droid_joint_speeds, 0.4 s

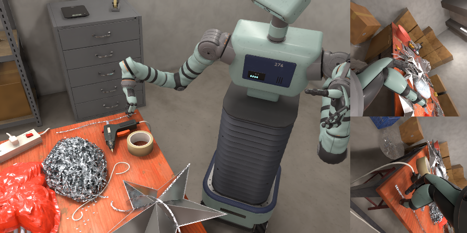R joints -1 27 58 114 110 -120 -36, 325 -531 13, 24 -24 -94, 70 71 0, 7, tips 13 25 105, 13 53 105, 5 37 62. L joints 60 16 10 143 68 -131 166, 517 148 380, 61 -79 4, -75 -57 32, 81, tips 13 10 103, 18 -89 104, 3 -89 105. Torso joints 137. Camera 1227 24 825, -74 -27 -62, -36 93 2

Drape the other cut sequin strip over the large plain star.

[0.00, 0.00, 0.00, 0.00, 0.00, 0.00, 0.00, 1.00, 0.000, 0.015, 0.000, 0.002, -0.016, 0.000, 0.000, 0.000, 0.000, 0.00, 0.00, 0.00, 0.00, 0.00, 0.00, 0.00, 0.00, 0.000, 0.000, 0.000, 0.000, 0.000, 0.000, 0.000, 0.000, 0.000, 0.000]
